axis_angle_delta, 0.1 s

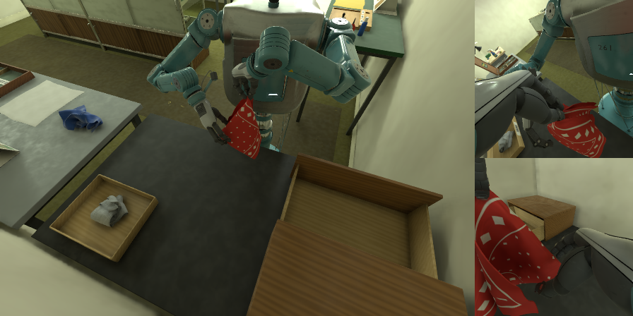R 443 -92 227, -14 60 -79, 97 24 0, 66, tips 15 6 124, 21 87 125, 4 88 125. L 393 -30 362, -15 8 -99, 47 88 0, 0, tips 14 -34 126, 21 -46 124, 5 -50 126. Base. Camera 958 58 781, -59 -13 -80, -21 98 0

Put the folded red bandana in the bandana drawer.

right position: 0.0 0.0 0.0; gripper: 6.2; thumb: 0.0 0.4 0.0; index: 0.0 -0.3 0.0; middle: 0.0 -0.3 0.0
left position: 0.0 0.0 0.0; thumb: 0.2 -1.2 -0.3; index: -0.1 0.4 -0.1; middle: 0.0 0.3 -0.2
base: 0.0 0.0 0.0
